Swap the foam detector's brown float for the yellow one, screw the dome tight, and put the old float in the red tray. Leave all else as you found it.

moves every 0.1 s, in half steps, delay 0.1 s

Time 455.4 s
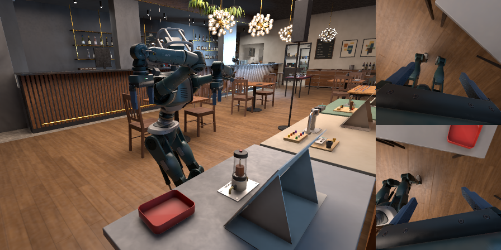C517 R455545469499600500462500407110e512501517 L547563572500600500463500407110e575522640

hold
B501499499
B503496497
B506492494
B510488491
B514483489
B516480486
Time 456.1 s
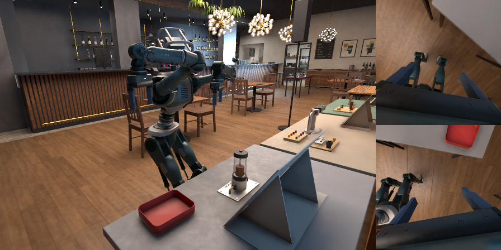C517 R453545464499600500461499408110e511501510 L547563566500600500461500408110e577522631

B518476484
B521473481
B524470479
B526468477
B527466476
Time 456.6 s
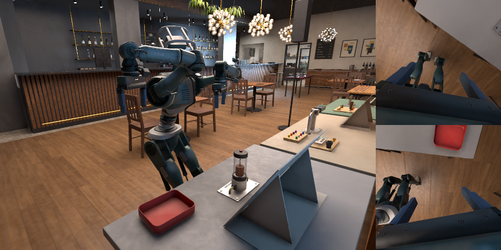C517 R448545448499600500454499411110e508501489 L548563543500600500455500411110e583522605

B528464474
B529462473
B530461473
B530460473
B530461473
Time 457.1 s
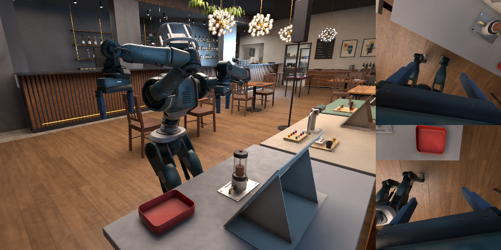C517 R438545426499600500446500416110e501501460 L547563511500600500447500415110e587522569

B530461472
B530462473
B529463474
B527465476
B526467476
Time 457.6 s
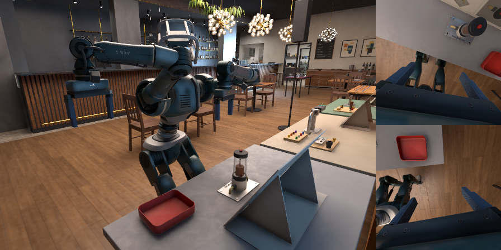C517 R425545405499600500438500422110e492501433 L542563479500600500438500421110e588522533

B524469478
B522472480
B520476483
B517479485
B514483488
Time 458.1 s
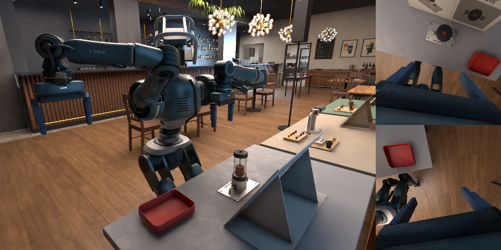C517 R414545391499600500432500427110e484501414 L537563455500600500433500426110e587522507

B510487491
B507491493
B504494496
hold
hold
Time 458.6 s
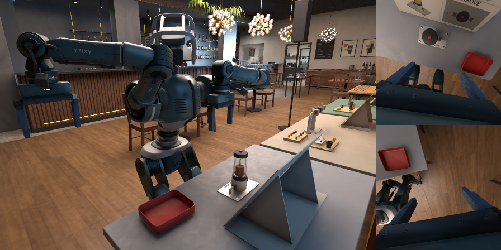C517 R410545386499600500430500429110e481501408 L534563447500600500431500428110e585522499

hold
hold
hold
E501500
E514502
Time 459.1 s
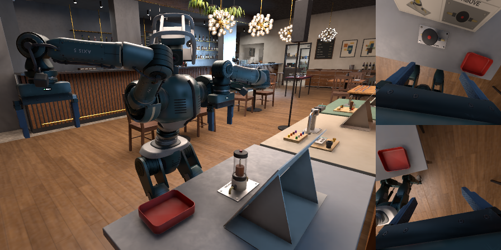C517 R410545386499600500430500429110e481501409 L534563447500600500431500428110e586522499

E542506
E575511
E598514
E601514
E582511
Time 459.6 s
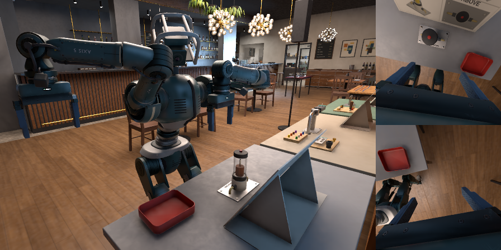C517 R410545386499600500430499429110e481501409 L534563447500600500431500428110e586522499

E551507
hold
hold
hold
hold
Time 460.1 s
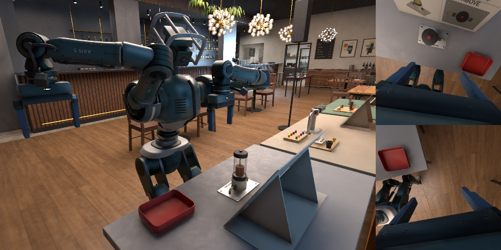C517 R410545386499600500430499429110e481501409 L534563447500600500431500428110e586522499

hold
hold
R492496509504504505470 L508502510500500500460
R480488523509512511500 L520504520500500500460
R464474543517522521500 L540506541500500500460
R454456563526532534500 L557510559500500500461
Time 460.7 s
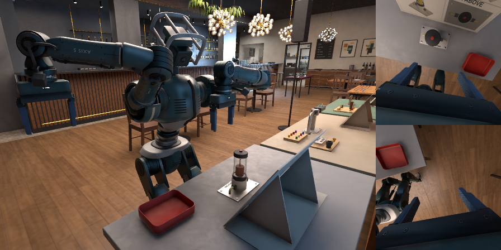C517 R406542391491599507424498435088e481503407 L538564451500600500431500428090e590523503

R455432583531544544500 L568512571
R463410596534554554500 L574512577e551502596
R484394597533558558500 L576514581e548492613
R506386593530558560500 L577512582e539504615
R533384584525556560500 L577512582e530520611
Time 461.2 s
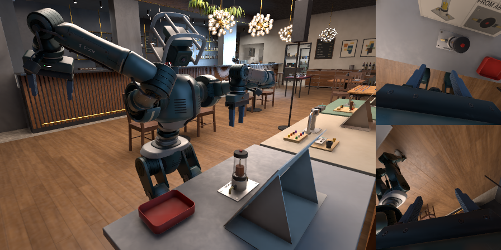C517 R399518414460579546409469473080e482516401 L558567472500600499431499428060e603525530

R553386576521556562500 L576514581e522524613
R574394566517554562500 L576514581e511520618
R590404560512552561500 L576514581501502498500
R604416552509550559500 L574512577
R616428546505548558500e496540492 L570512572
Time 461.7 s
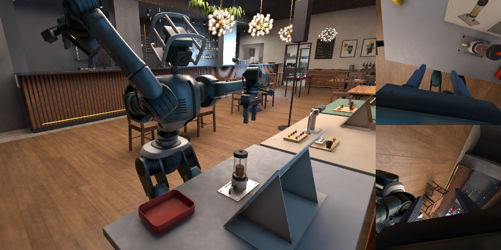C517 R420491432454545576435424506080e481530398 L578571494500600499430500429060e606531562

R625444539503546557500e501540496 L558510560
R632458537500544558500 L545508549502500501500
R637474533496542557500 L530506532
R639488529494542556500 L518504519
R639500525492540555500e491532496
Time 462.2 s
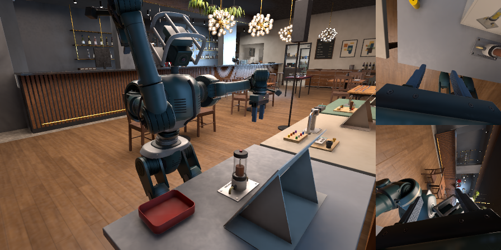C517 R455480441469526591489403524080e480540396 L589573505500600500430500429060e602534577

R638514524489538553500e494526498
R635528524487538552500e494524498 L500500500
R633540523485538552500e494520498
R630552521483536551500e496520499
R627562522481534550500e497514501
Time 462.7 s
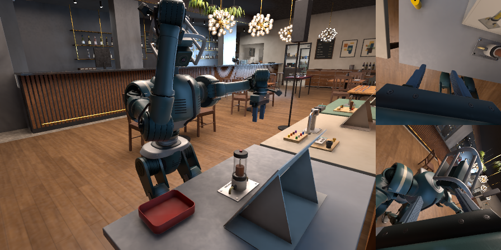C517 R492489447487527596545416530080e479546396 L589573506500600500430500429060e602535577

R620574522478534548500e497514501
R611582521475534548500e502508501
R605592519472534546500
R600600518470534545500
R590608516468532541500
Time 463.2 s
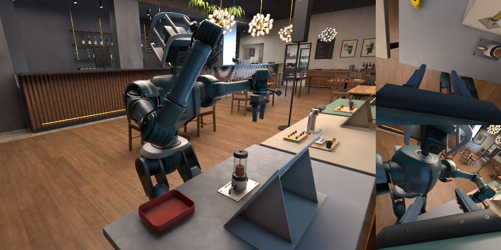C517 R521512453499545589584452525080e480548397 L589573506500600500430500429060e602535577

R582612514465532539500e504488501
R575618509460532538500e503482499
R570626503455534535500e506482502
R563630496450534532500e517482507
R555630489444534527500e524488511
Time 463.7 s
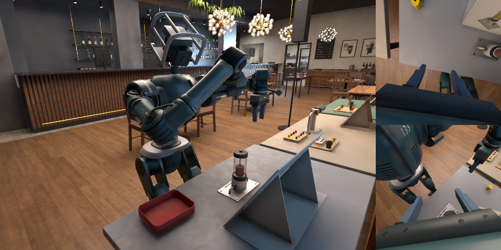C517 R541545455500575566599493508080e482545398 L589573506500600500430500429060e602534577

R550632478437534523500e528476512
R544626467431532517500e524456511 Le500502500
R539606456432528508500
R531576453440522501500
R521550461455516499500
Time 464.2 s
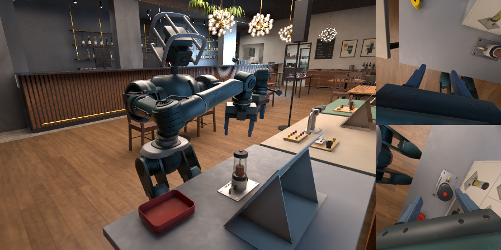C517 R552576446499599513598504480080e489538401 L589573506500600500430500429060e602535577

R513526473471508497500
R506510487
R501502498496500499500
hold
hold
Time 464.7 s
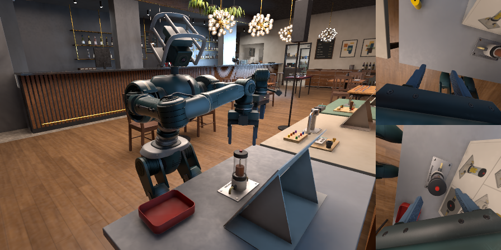C517 R554579442500600500597500476080e491536402 L589573506500600500430500429060e602535577

R500500500
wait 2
R501512503501512498500
R499524504503524499488
R498542506502536501500
R499556504502542501500
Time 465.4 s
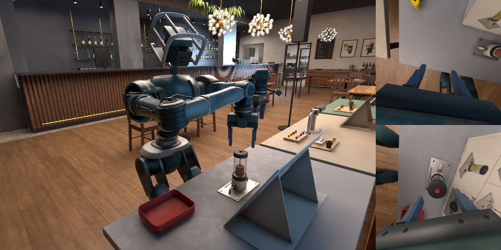C517 R553584443500600501592501461068e491539402 L589573506500600500430500429060e602535577

R502562504501538498500
R502558501501528498500
R499544502500518500500
R500528500500510500478
R500514500500504500500
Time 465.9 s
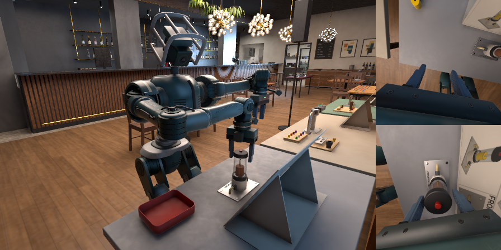C517 R554597444500600501580501440068e491546402 L589573506500600500430500429060e602535577

hold
hold
hold
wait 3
R501500498500456500500
R501500498500414500500
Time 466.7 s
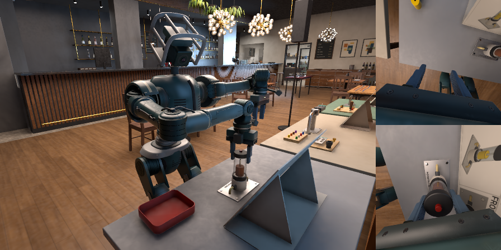C517 R554598444500600501582501443055e491546402 L589573506500600500430500429060e602535577

R501498498500396500500
R501498498500394500500
R501498498498394499500
R501498498498394499500
R501500498497394501500
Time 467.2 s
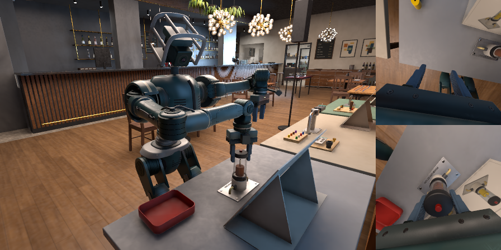C517 R553598444500600502594500533055e490545402 L589573506500600500430500429060e602535577

R501500498497396501500
R501500498498396499500
R501500498497394501500
R501500498497394501500
R501500498497396501500
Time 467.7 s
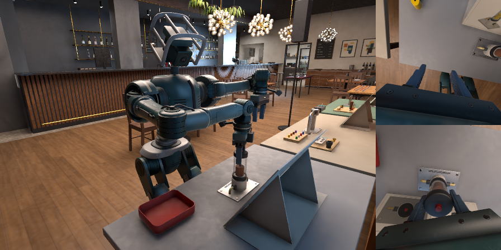C517 R553598444500600502525498597055e490544402 L589573506500600500430500429060e602535577

R501500498497396501500
R501500498498396499500
R501500498498396499500
R503500499497394498500
R503500499497396498500
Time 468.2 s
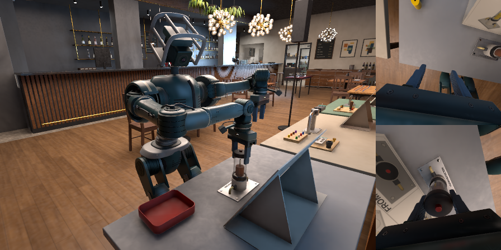C517 R553598444499600502435498576055e490544402 L589573506500600500430500429060e602535577

R503500499497396498500
R501500498497396498500
R501500498498394499500
R502500501499396497500
R502500501499396497500
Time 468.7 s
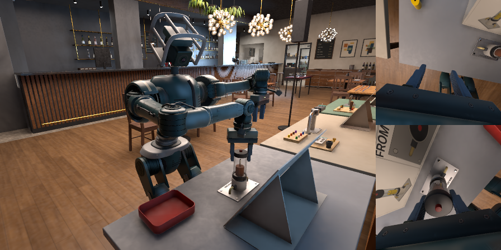C517 R553598443499600501401499488055e491543402 L589573506500600500430500429060e602535577

R502500501499396497500
R500500500499396497500
R500500500501396498500
R500500500500396500500
R500500500500394500500
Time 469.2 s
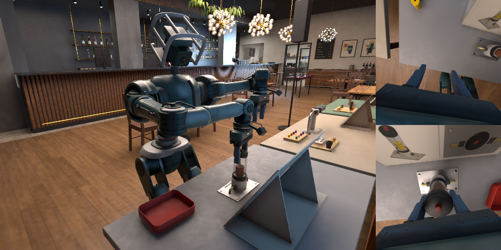C517 R554597443500600501454500411055e491542402 L589573506500600500430500429060e602535577

R500500500500400500500
R500500500500416500500
R500500500500436500500
R500500500500458500500
R500500500500478500510
